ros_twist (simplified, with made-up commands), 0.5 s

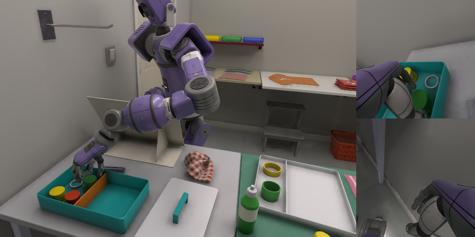R 141 -178 684, -37 15 -92, 84 -36 -40, 30, tips 15 24 124, 21 69 126, 4 69 125, -12 70 122. L 487 331 880, 0 -1 -100, -100 0 0, 33, tips 15 -14 124, 15 -79 125, 7 -44 73, -10 -41 65. Base. Camera 536 1051 1388, -44 -81 -40, -88 47 2

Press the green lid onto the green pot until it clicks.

right_twist: {linear: {x: 0.000, y: 0.000, z: 0.000}, angular: {x: 0.00, y: 0.00, z: 0.00}}
right_gripper: {position: 0.030}
right_thumb: {thumb_x: 0.000, thumb_y: 0.000, thumb_z: 0.000}
right_index: {index_x: 0.000, index_y: 0.000, index_z: 0.000}
right_middle: {middle_x: 0.000, middle_y: 0.000, middle_z: 0.000}
right_ring: {ring_x: 0.000, ring_y: 0.000, ring_z: 0.000}
left_twist: {linear: {x: 0.000, y: 0.000, z: 0.009}, angular: {x: 0.00, y: 0.00, z: 0.00}}
left_gripper: {position: 0.020}
left_thumb: {thumb_x: 0.000, thumb_y: -0.020, thumb_z: 0.000}
left_index: {index_x: 0.000, index_y: 0.022, index_z: 0.000}
left_middle: {middle_x: 0.000, middle_y: 0.000, middle_z: 0.000}
left_ring: {ring_x: 0.000, ring_y: 0.002, ring_z: 0.002}
cmd_vel: {linear: {x: 0.000, y: 0.000}, angular: {z: 0.000}}
